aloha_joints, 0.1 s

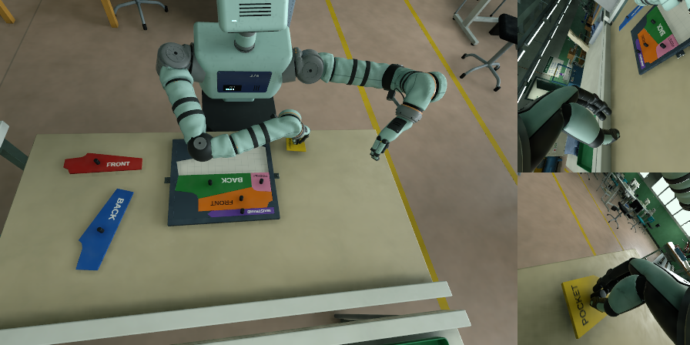R joints 91 6 -67 98 -121 75 150, 288 213 858, 0 0 -100, -40 91 0, 7, tips 13 28 104, 20 47 105, 5 47 105. L joints 41 91 10 104 -101 95 122, 493 367 1084, 28 9 -96, -56 83 -9, 24, tips 13 -21 104, 20 -58 106, 6 -58 105. Torso joints 155. Base. Camera 852 -103 1692, -46 15 -88, 12 99 11
[0.718, 1.586, 0.180, 1.819, -1.769, 1.657, 2.123, 0.30, 0.013, -0.021, 0.104, 0.020, -0.058, 0.106, 0.006, -0.058, 0.105, 1.587, 0.113, -1.170, 1.702, -2.113, 1.312, 2.621, 0.08, 0.013, 0.028, 0.104, 0.020, 0.047, 0.105, 0.005, 0.047, 0.105, 0.155, 0.000, 0.000, 0.000]

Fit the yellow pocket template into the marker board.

[0.718, 1.586, 0.180, 1.819, -1.769, 1.657, 2.123, 0.30, 0.013, -0.021, 0.104, 0.020, -0.058, 0.105, 0.006, -0.058, 0.105, 1.619, 0.117, -1.140, 1.708, -2.093, 1.338, 2.624, 0.00, 0.014, 0.037, 0.102, 0.019, 0.042, 0.103, 0.005, 0.043, 0.103, 0.155, 0.000, 0.000, 0.000]
